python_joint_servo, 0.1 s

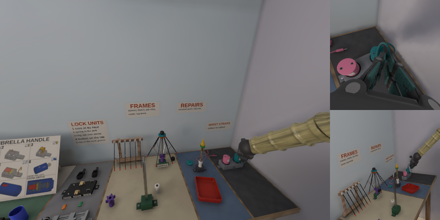R joints 127 16 21 95 65 32 109, 951 -226 139, 67 -17 -72, -24 -97 1, 10. Torso joints 659. Base. Camera 137 35 707, 87 36 -33, 38 -92 0
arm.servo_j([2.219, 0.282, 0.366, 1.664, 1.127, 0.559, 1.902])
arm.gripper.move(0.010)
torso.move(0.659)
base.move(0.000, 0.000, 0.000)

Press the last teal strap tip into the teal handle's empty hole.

arm.servo_j([2.213, 0.273, 0.370, 1.652, 1.139, 0.560, 1.895])
arm.gripper.move(0.000)
